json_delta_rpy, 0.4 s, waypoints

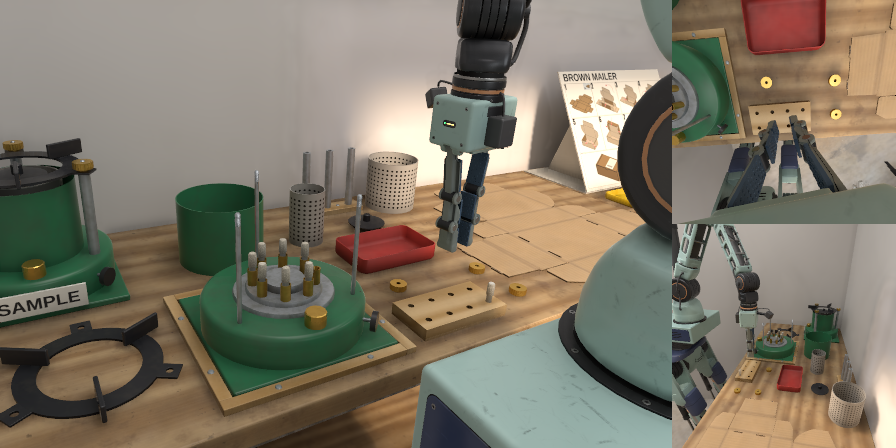R 375 -124 117, 0 0 -100, 19 -98 0, 22. Base. Camera -112 361 398, 79 -48 -39, -50 -87 5

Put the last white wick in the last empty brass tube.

{"arm": {"position": {"x": -36.7, "y": -42.4, "z": -43.4}, "rotation": {"roll": -0.4, "pitch": 0.2, "yaw": -2.9}}, "base": {"forward": -0.2, "left": 0.1, "turn_left": 0.0}}
